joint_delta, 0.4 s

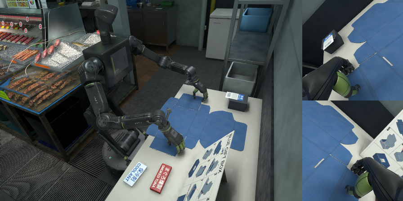R joints 39 28 -34 80 31 -72 24, 585 -233 18, -11 1 -99, 99 2 -11, 47, tips 15 17 124, 21 80 126, 4 78 126, -12 78 122, -27 79 109. L joints 40 34 -40 82 34 -70 30, 576 253 18, -11 0 -99, -99 -2 11, 46, tips 15 -17 124, 21 -80 125, 4 -77 125, -12 -78 122, -27 -79 109. Torso joints 438. Base. Camera 849 -871 870, -42 68 -60, 88 48 -7

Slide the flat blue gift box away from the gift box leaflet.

R421560501638504461559497t500500500i500494499m500498499r500500500l500500500 L423555509631494462556498t500500500i500505501m500501501r500500500l500500500 B500500500
